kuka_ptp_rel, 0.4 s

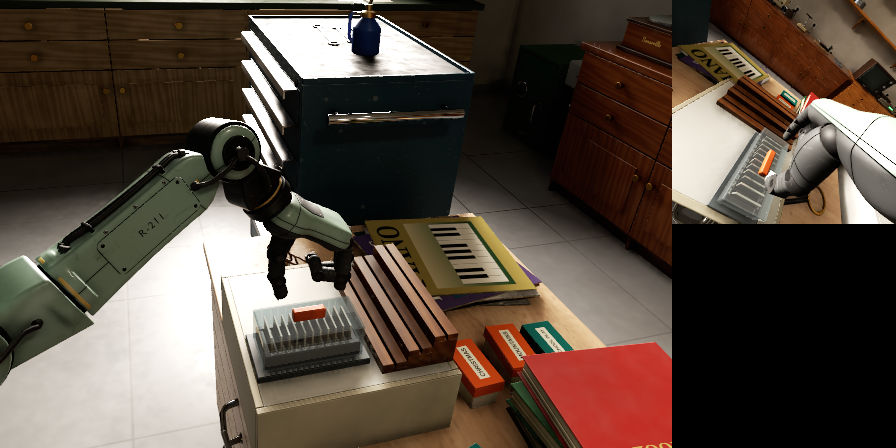R joints -36 7 109 -17 -82 25, 530 280 253, 0 0 -100, 99 14 0, 46, tips 19 11 149, 20 101 150, 8 52 89, -13 49 78. Torso joints 672. Base. Camera 416 -411 771, 17 84 -51, 98 -16 7

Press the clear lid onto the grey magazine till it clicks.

PTP_REL {A1 0.00, A2 1.69, A3 3.60, A4 0.12, A5 -5.07, A6 -1.50}
GRIP(46.2)
